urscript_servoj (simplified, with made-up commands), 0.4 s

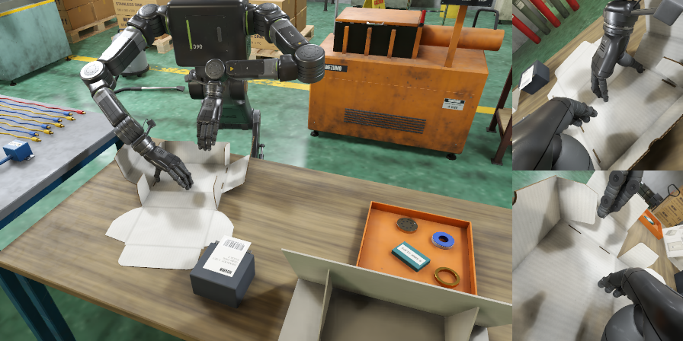R joints 66 27 -83 69 102 -48 -55, 520 -54 14, 3 5 -100, 13 99 5, 96, tips 15 -14 121, 21 106 124, 4 107 126, -12 106 122, -28 104 102. L joints 79 33 -94 123 43 -82 84, 391 48 114, -8 1 -100, -98 19 8, 96, tips 15 12 123, 21 -106 124, 4 -106 125, -12 -107 122, -28 -104 103. Torso joints 305. Base. Camera 1490 363 778, -80 -11 -59, -11 99 -4
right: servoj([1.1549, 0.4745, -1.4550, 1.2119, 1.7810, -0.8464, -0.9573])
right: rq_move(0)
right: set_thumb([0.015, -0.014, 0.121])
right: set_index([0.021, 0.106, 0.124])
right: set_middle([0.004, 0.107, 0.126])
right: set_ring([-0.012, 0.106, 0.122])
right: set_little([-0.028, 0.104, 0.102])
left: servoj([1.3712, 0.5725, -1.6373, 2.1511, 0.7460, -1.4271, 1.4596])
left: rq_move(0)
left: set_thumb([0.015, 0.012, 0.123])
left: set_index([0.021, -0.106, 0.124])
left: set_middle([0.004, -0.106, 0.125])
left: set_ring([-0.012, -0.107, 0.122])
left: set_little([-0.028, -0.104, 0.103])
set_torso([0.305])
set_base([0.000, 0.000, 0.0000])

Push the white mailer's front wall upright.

right: servoj([1.1449, 0.4507, -1.4791, 1.1711, 1.7674, -0.8626, -0.9617])
right: rq_move(15)
right: set_thumb([0.013, -0.008, 0.123])
right: set_index([0.022, 0.106, 0.124])
right: set_middle([0.005, 0.088, 0.128])
right: set_little([-0.028, 0.104, 0.103])
left: servoj([1.2653, 0.5363, -1.7348, 2.0471, 0.5874, -1.3458, 1.5136])
left: rq_move(2)
left: set_thumb([0.015, 0.013, 0.123])
left: set_little([-0.028, -0.105, 0.102])
set_base([0.000, 0.000, -0.0002])
